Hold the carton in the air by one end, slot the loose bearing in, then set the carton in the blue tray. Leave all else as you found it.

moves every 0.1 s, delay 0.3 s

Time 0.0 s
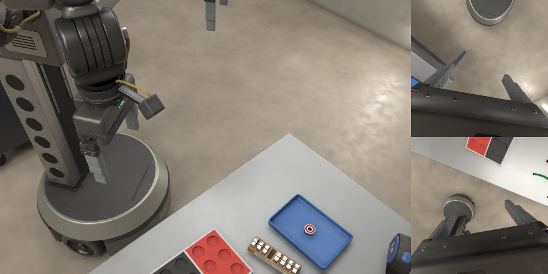C548 R464625354500600500473500404110e403546352 L507622458500600500527500596110e472530515

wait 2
R499499498500501499500
R497499496500502499500
R495498492501503498500e489501498
R493497489502505497500e485501497
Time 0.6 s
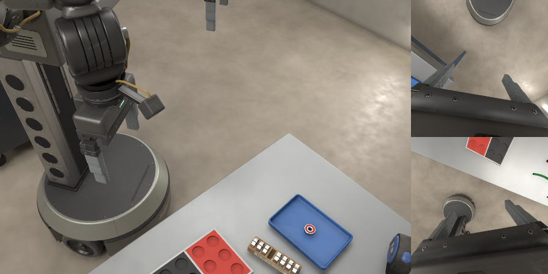C548 R465625354500600500473500404110e403546352 L507622458500600500527500596110e472530515

R492497487502506495500e480503496
R490497485502507495500e476505494
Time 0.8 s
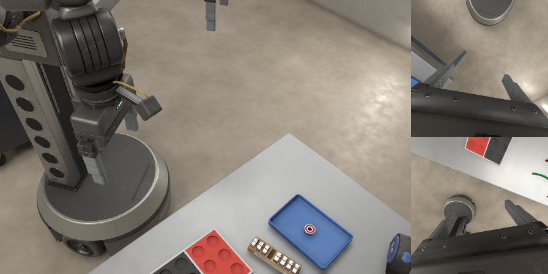C548 R464625353501600500472500404110e402547352 L507622458500600500527500596110e472530515

R488499483503508494500e473507494
R487499481504509493500e470509493
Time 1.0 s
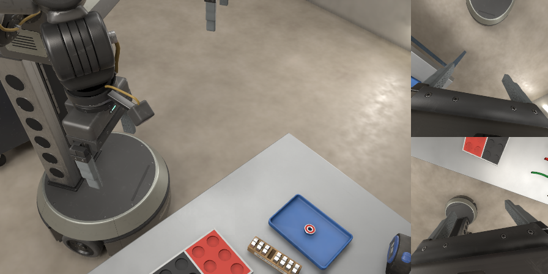C548 R463624351503600502468503405110e399547351 L507622458500600500527500596110e472530515

R486501480505510492500e467514492 L500500501
R486503481505511492500e467517492
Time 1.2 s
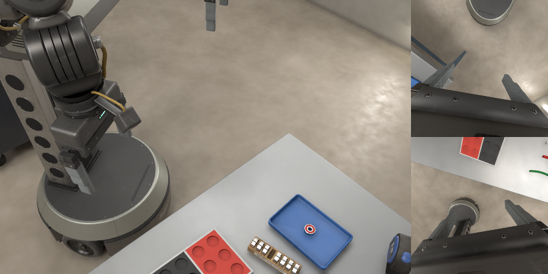C548 R461624348507600503464505407110e394548350 L507622458500600500527500596110e472530515

R485506481506511491500e466520492
R487509483508510491500e466523491
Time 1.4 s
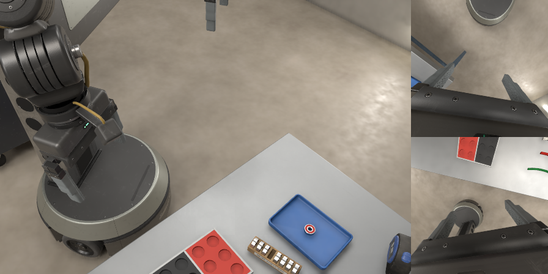C548 R458624344513599505459510410110e389550349 L507622458500600500527500596110e472530515

R489512485509510490500e468528490
R492516488510510490500e471532490
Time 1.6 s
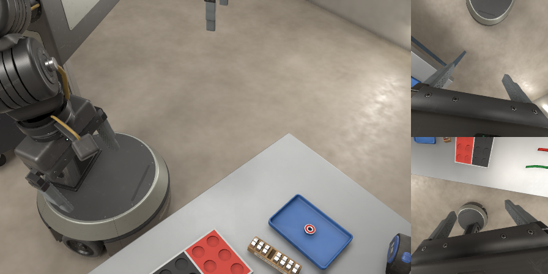C548 R455625340519598508453516413110e382553347 L507622459500600500527500596110e472530516

R497519490510509489500e473535491
R501521494511507489500e479539490
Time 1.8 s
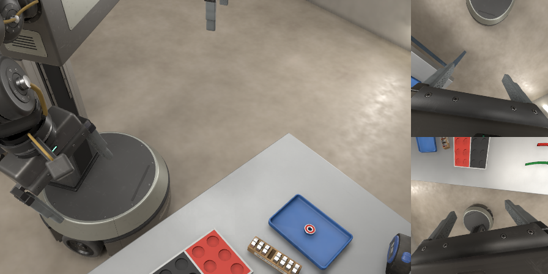C548 R453626337524596511449522417110e375557345 L507622459500600500527500596110e472530516

R507522498511506490500
R513523503512505490500
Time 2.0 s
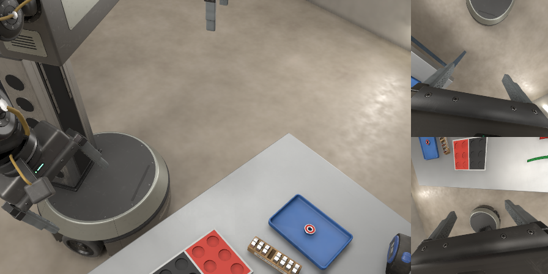C548 R451630334534593517445534424110e369563343 L507622459500600500527500596110e472530515

R519524507512504490500e496543490
R524522512512502490500e502542491
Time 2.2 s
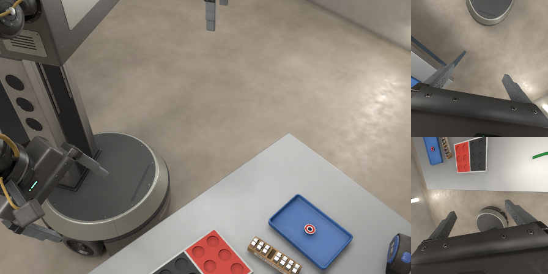C548 R451633333539590521444541428110e365571341 L507622459500600500527500596110e472530516

R529519516511500491500e508541490
R534516520510498491500e516537491
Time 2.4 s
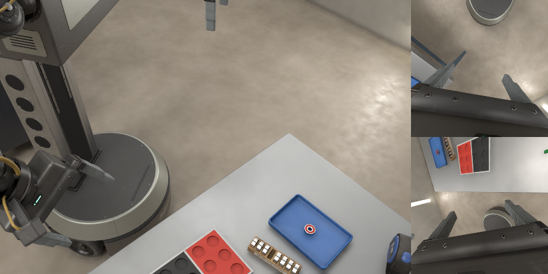C548 R455639334548583528446553435110e363579339 L507622459500600500527500596110e472530516

R538513523509497492500e522533491
R540510526509496493500
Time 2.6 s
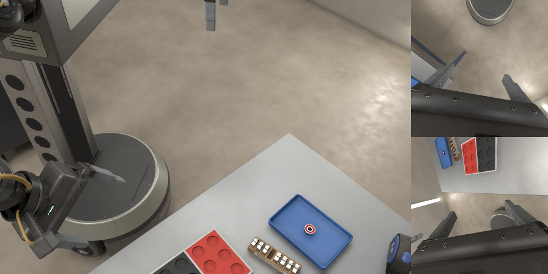C548 R458642335552579532448560439110e363588337 L507622459500600500527500596110e472530516

R542505528508495493500e528525493
R541501529506495493500e531518495 Le501500500
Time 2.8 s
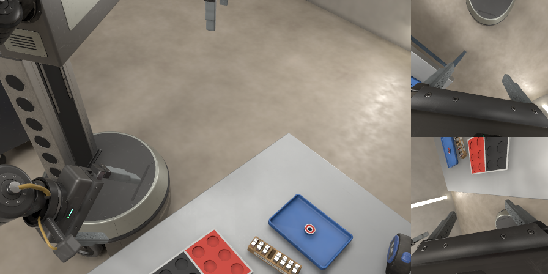C548 R465645339557573539452567443110e366595335 L507622458500600500527500596110e472530516

R541497530504494494500e533512495
R539495531503494495500e534508496
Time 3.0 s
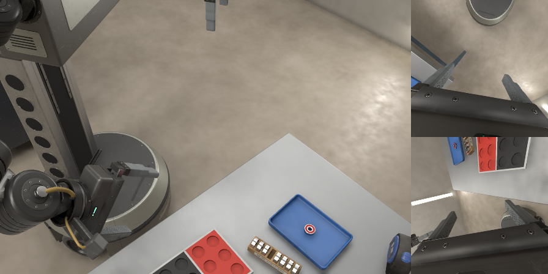C548 R472648344559568544457573446110e371602334 L507622459500600500527500596110e472530516

R537492531502493495500e533501498
R534490529500494496500e532497499
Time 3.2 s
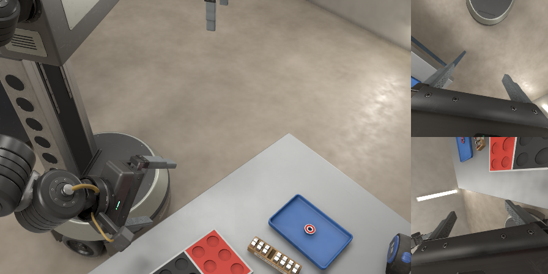C548 R482648351560562551464578448110e377606333 L507622458500600500527500596110e472530515

R531488527499494496500e531494499
R528488525499494497500e530493501
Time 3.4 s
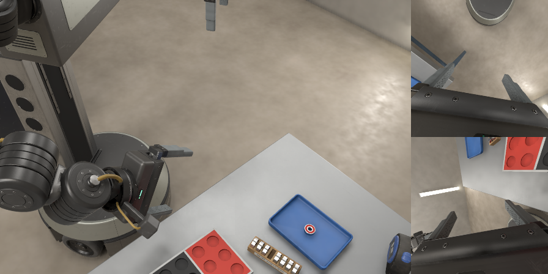C548 R490647357560559555468580449110e384607332 L507622459500600500527500596110e472530516

R525488522498495497500e526490502
R522488520498496498500e524490501
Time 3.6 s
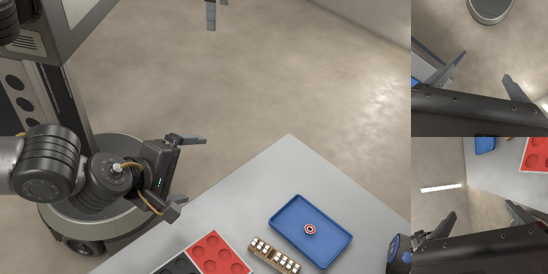C548 R497645363559557557473580447110e390607332 L507622459500600500527500596110e472530516

R518488517498496498500e520489502
R515490514498497498500e516488503
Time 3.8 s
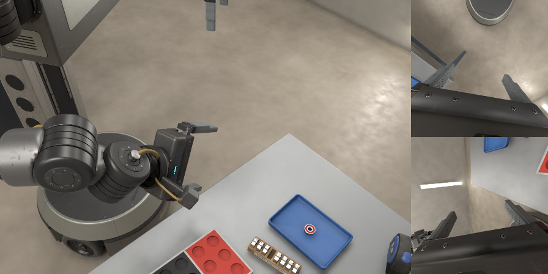C548 R502643368557557559477581446110e396606332 L507622459500600500527500596110e472530516

R513491511497497498500
R510492509
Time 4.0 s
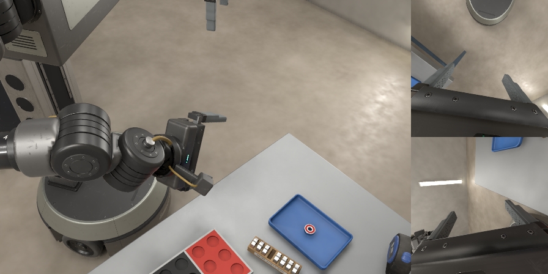C548 R506641372557557560479580444110e401603333 L507622459500600500527500596110e472530516

R507494507498498499500
R504496505e505493502
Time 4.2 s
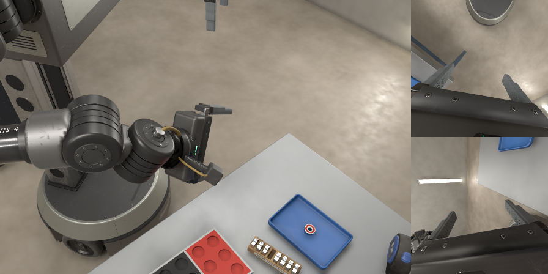C548 R509639374556557560482579442110e405601333 L507622459500600500527500596110e472530516

R502498503e502493501
Re500497500
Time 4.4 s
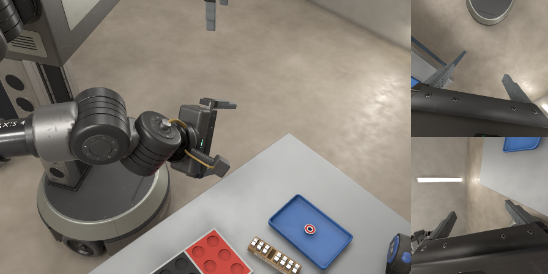C548 R511637376556557560483579441110e407600334 L507622459500600500527500596110e472530516

hold
hold
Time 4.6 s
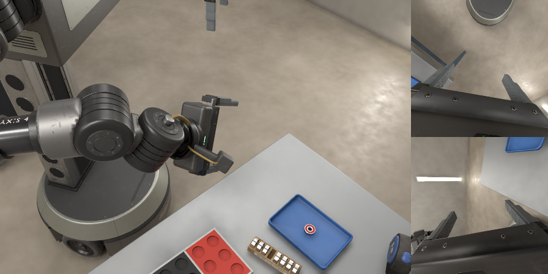C548 R512637377555558560484578440110e409599334 L507622459500600500527500596110e472530516

R500500500
R501500500499500500494 L500500500500500500495
